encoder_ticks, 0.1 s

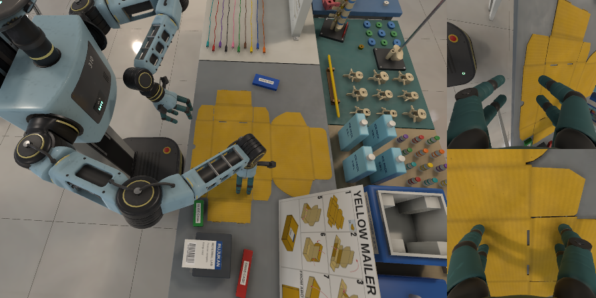R joints 93 31 -108 70 -82 76 -49, 574 -198 21, 0 0 -100, -7 -100 0, 112, tips 19 -66 131, 19 66 131, -19 66 131, -19 -66 131. L joints 100 19 -104 134 -115 87 117, 343 17 76, 44 -1 -90, 90 0 44, 51, tips 19 34 131, 19 -34 131, -19 -34 131, -19 34 131. Torso joints 582. Base. Camera 505 -448 825, -1 40 -92, 100 0 -1
3106,2401,822,2842,1117,2909,1495,112,19,-66,131,19,66,131,-19,66,131,-19,-66,131,3182,2269,866,3573,740,3039,3382,51,19,34,131,19,-34,131,-19,-34,131,-19,34,131,582,0,0,2048

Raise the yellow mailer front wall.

3090,2395,818,2834,1109,2893,1484,112,19,-66,131,19,66,131,-19,66,131,-19,-66,131,3169,2260,849,3578,718,3038,3400,52,19,34,131,19,-35,131,-19,-35,131,-19,35,131,582,0,0,2048
